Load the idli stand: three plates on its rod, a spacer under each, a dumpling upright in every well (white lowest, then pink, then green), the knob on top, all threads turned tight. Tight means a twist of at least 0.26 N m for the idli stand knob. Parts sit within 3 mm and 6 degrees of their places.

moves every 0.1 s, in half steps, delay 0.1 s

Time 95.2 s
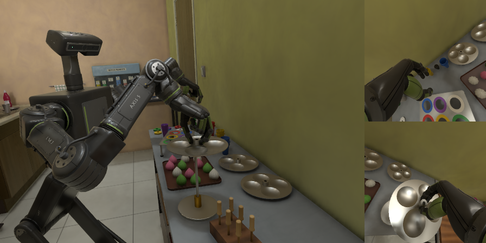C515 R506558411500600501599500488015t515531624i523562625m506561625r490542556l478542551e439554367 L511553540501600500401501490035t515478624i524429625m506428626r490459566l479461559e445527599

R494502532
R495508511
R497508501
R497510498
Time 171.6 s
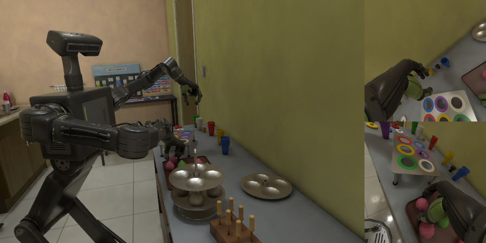C515 R481613505484598514568501573049t514515624i524579625m507579625r490540566l478539559e460554405 L511553541501600500401501489032t515477624i524430625m506430625r490460566l478461560e444526600

hold
R497498498t501506500i500495500m500496500
hold
Ri500495500m500496500
Rt500504500i500495500m500496500
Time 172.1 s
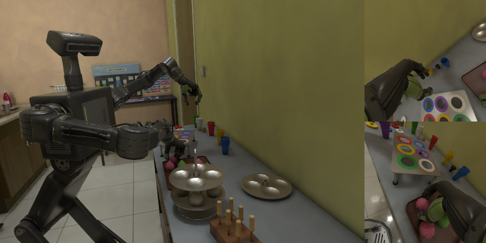C515 R481613505484598514568501573041t515519624i524575625m507576625r490540566l478539559e460555405 L511552541501600500401501489032t515477624i524430625m506430625r490460566l478461560e444526600

Rt500504500i500495500m500496500
Ri500495500m500496500
Rt500504500i500495500m500496500
Rt500504500i500494500m500496500
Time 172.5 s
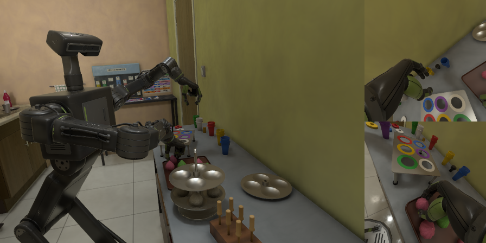C515 R481613505484598514568501573032t515523624i524569626m506571625r490540566l478539559e460555404 L511553541501600500401501489032t515477624i524430625m506430625r490460566l478461560e444526600

Rt500501500i499499500m500501500
Rt500502499i499499499m499500500r500500499l501500499
Rt500503499r500500498l501500498
Rt500504500i500497500m500498500
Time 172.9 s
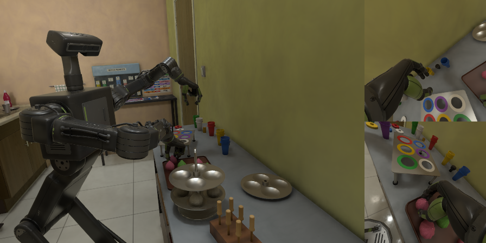C515 R481613505484598514568501573031t515523624i524568625m506571625r490540565l479539559e460555404 L511553541501600500401501489032t515477624i524430625m506430625r490460566l478461560e444526600

Rt500504500i500497500r500501498
Rl500500499
hold
R498496499
R498482499
